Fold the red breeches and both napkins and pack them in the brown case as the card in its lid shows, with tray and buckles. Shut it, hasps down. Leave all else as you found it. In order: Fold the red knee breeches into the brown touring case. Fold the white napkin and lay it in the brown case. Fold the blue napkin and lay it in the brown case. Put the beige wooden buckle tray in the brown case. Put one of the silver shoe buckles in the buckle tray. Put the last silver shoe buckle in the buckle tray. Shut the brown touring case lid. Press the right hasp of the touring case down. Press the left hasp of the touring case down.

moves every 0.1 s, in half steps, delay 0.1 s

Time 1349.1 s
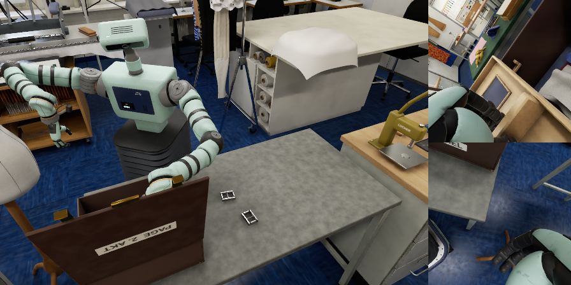C537 R337674490511579561486562423034t512516604i518563605m503563605e281614533 L436687378504599484590503543006t513471604i518453605m505452605e493655455

L498496500498496502500
L498496500498494502500m501512494
L500496500496494501500m504510495
L500496500
L500496502498496500500
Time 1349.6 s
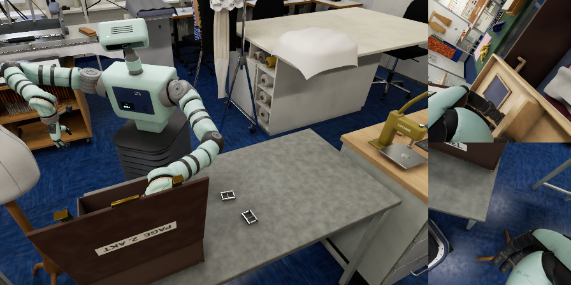C537 R337674490511579561486562423034t512516604i518563605m503563605e281614533 L436687377504598481588505547006t513471604i518453605m501452605e494656455

Lm501513493
hold
hold
L500494502m504511494
hold
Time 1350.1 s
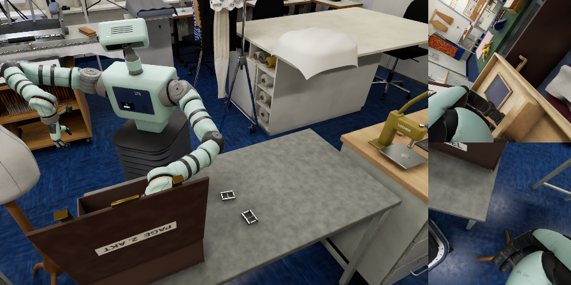C537 R337674490511579561486562423034t512516604i518563605m503563605e281614533 L435687377504598481587506549006t512471604i518454605m500452605e494656456

L499496504500500500500
Lm502513493
L499496506502502500500
L499496508502504498500
L499498508502502498500
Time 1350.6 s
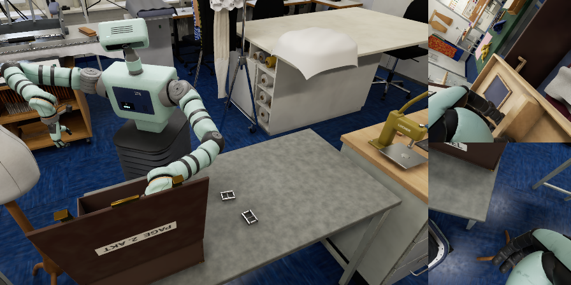C537 R337674490511579561486562423034t512516604i518563605m503563605e281614533 L435687378504598482588505548006t513471604i518454605m500453604e494656455

L499498508502502500500
L499496508502502500500
L499496506502502498500
L499496506502502498500
L499496506t504465480m504511494
